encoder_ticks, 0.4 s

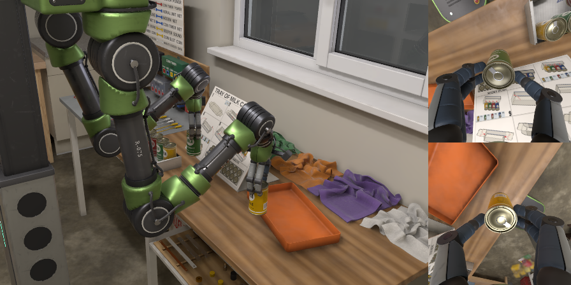R joints 5 0 128 23 -94 151, 472 -216 1001, 0 0 -100, -85 -53 0, 46, tips 0 -31 145, 12 31 146, -12 33 146. L joints -10 10 115 -40 -107 -124, 513 215 1001, 0 0 -100, 43 90 0, 46, tips 0 32 145, 12 -31 147, -12 -32 147. Torso joints 679. Base. Camera -260 -1069 1638, 51 76 -41, 83 -55 1
2106,2047,3503,2306,981,3770,46,0,-31,145,12,31,146,-12,33,146,1938,2163,3359,1588,827,634,46,0,32,145,12,-31,147,-12,-32,147,679,0,0,2048

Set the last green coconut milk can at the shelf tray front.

2106,2048,3504,2306,980,3770,32,0,-15,141,12,18,143,-12,18,143,1938,2164,3360,1589,826,634,32,0,16,140,12,-17,144,-12,-17,144,679,-18,116,2049
